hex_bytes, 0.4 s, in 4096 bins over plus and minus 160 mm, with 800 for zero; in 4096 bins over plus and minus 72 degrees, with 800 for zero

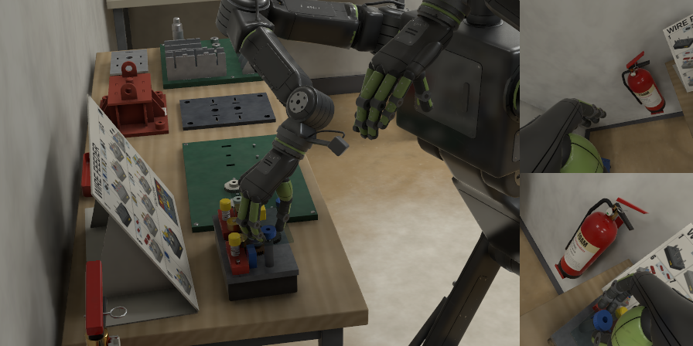R -15 772 1231, 0 100 1, -83 1 -56, 30, tips 14 25 125, 24 69 125, 6 70 126, -10 43 56, -22 42 51. L 169 487 1066, 0 100 0, 85 0 53, 96, tips 15 12 123, 21 -106 124, 4 -106 125, -13 -107 122, -28 -104 102. Base. Camera 1766, -2 47 88, 100 4 0

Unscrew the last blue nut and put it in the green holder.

80981F7F9809806D73AFB8047F18018008008008007F57F38027EE8427FC7E98497F07FF803800800800000800800800800800800800800800800800800800800800800800800
